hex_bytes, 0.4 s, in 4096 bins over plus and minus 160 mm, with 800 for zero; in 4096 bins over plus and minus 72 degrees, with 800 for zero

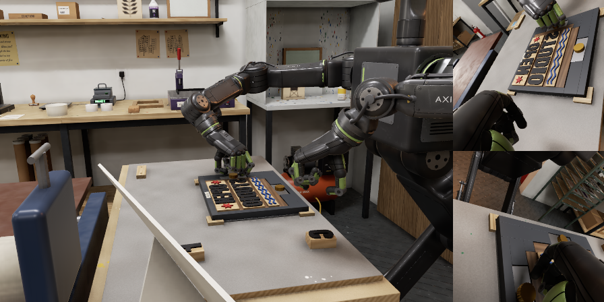R 13 353 1041, 0 100 -1, 92 0 -40, 20, tips 16 22 107, 17 72 107, 6 43 74, -10 40 66, -21 39 59. L 171 279 709, 0 100 0, 82 0 -57, 21, tips 16 -22 107, 17 -71 108, 6 -44 74, -10 -40 66, -21 -39 59. Base. Camera 386, 0 26 97, 100 2 0

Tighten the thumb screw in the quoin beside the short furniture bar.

80680A7F37FA7FE52CCA28008008008008008008008008008008008008008008007FD809801800800800C71800800800800800800800800800800800800800800800800800800
